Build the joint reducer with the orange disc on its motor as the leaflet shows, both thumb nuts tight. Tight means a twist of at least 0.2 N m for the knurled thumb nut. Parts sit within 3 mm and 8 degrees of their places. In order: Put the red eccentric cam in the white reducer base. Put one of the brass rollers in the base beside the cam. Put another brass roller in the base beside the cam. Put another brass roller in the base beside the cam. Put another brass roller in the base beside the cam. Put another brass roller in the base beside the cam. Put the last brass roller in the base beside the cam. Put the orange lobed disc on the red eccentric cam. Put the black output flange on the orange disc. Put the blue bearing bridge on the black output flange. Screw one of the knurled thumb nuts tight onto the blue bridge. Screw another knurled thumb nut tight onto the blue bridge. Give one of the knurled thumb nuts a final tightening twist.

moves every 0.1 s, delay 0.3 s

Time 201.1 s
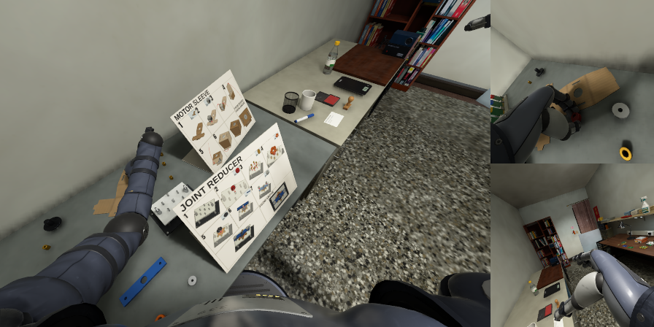C551 R609518345499540591594469515096t515488623i521606624m504606625r487607622l472604602e637552255 L389658357498600500595502530013t515468624i524439625m506441626r490460562l479460556e425614284

L507490494499518502500
L508491494500518502500r500499498l500499498
L507492494500519503500
L508493495500519503500
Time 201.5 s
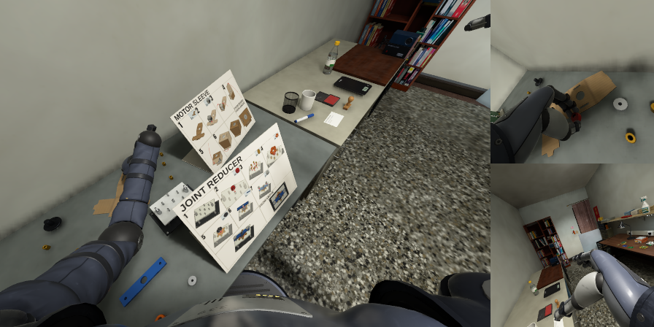C551 R609518345499540592594469515096t515488623i521606624m504606625r487607622l472604602e637552255 L390652356496600500599504513013t515468624i524439625m506441626r490460559l479460554e422617279

L507493495501518503500t501486496r499499499l500499499
L506493495501518503500
L506494494501518503500
L506494494501518502500r500499499e483501479
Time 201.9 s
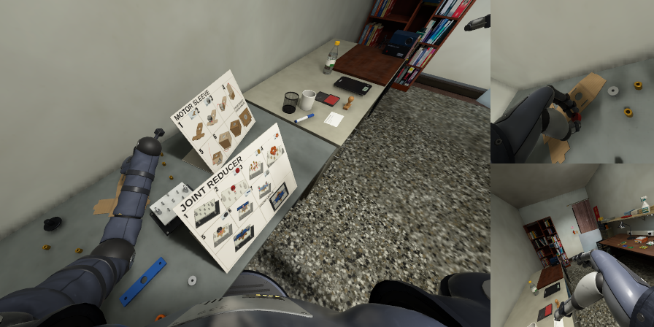C551 R609518345499540592594469515096t515488623i521606624m504606625r487607622l472604602e637552255 L394649353492600501598508484013t515468624i524439625m506441626r491459557l479459552e418621270

L506494495502519502500
L506494495502519502500
L506494495502518502500
L505494495502518502500
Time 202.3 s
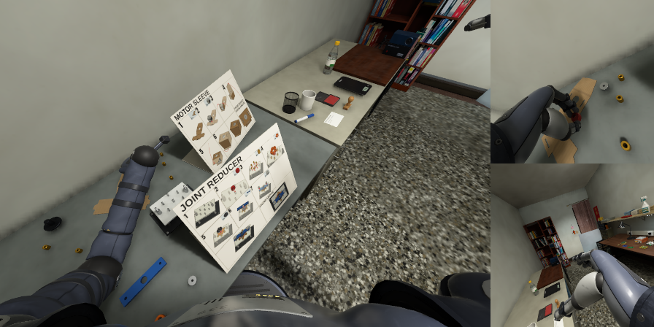C551 R609518345499540592594469515096t515488623i521606624m504606625r487607622l472604602e637552254 L397646351488599506588513455013t515468624i524439625m506441626r490458556l478458551e410623258

L505495495502518502500
L505495495502518502500
L505495495502519501500
L505495495502519501500
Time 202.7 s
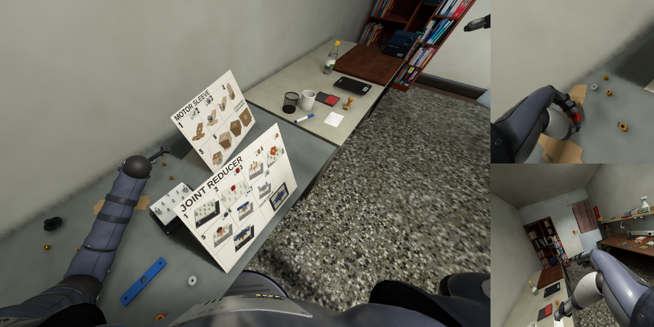C551 R609518345499540592594469515096t515488623i521606624m504606625r487607622l472604602e637552254 L399643349487599512574517435013t515468624i524439625m506441626r490458556l478458551e404622252

L505495495502518501500e477487483
L505495495502518500500
L505495495502519500500
L505495495502519500500
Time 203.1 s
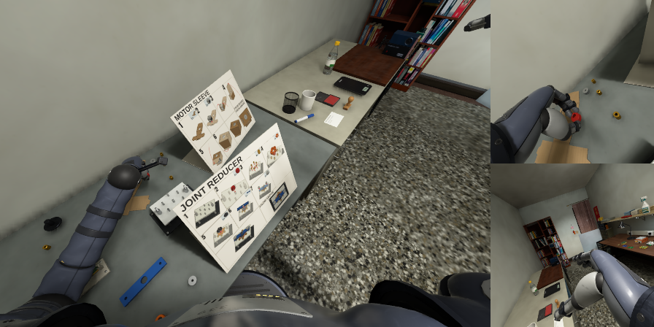C551 R609518345499540592594469515096t515488623i521606624m504606625r487607622l472604602e637552254 L402641347489598518551521417013t515468624i524439625m505441626r490458556l478458551e396619243

L504496495501518500500
L504496495501518500500
L505496496501519500500
L505496495501519499500
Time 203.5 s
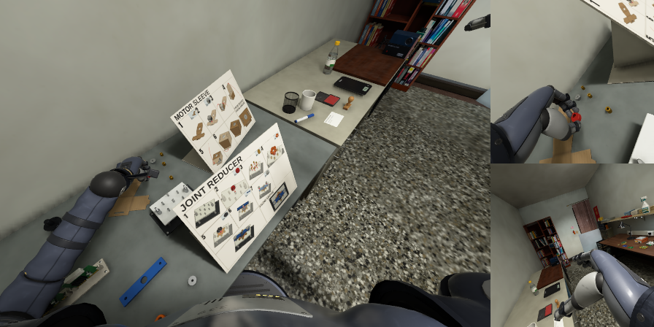C551 R609518345499540592594469515096t515488623i521606624m504606625r487607622l472604602e637552255 L404639346494597523525524406013t515468624i524439625m505441626r490458556l478458551e386612236

L504496495501518499500
L505497496500519500500
L505497496500519500500
L505497496500519499500
